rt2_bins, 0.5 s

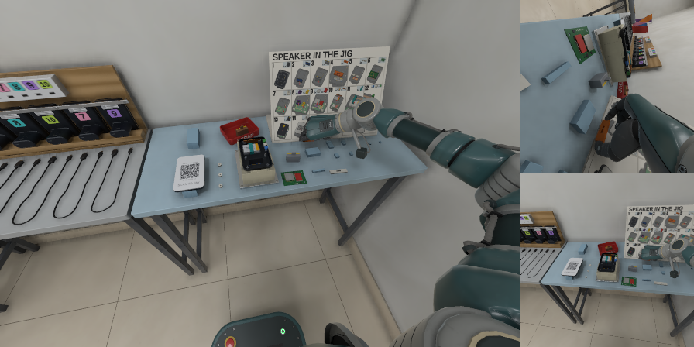R 643 -289 32, 61 0 -79, 3 100 3, 26, tips 15 16 124, 15 71 125, 7 44 67, -10 41 59, -22 40 54. Base. Camera 130 -18 497, 63 -11 -77, -18 -98 0

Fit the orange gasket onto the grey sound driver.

0 99 125 128 124 61 136 224 128 129 128 128 128 128 128 128 127 128 128 129 128 128 128 128 128 128
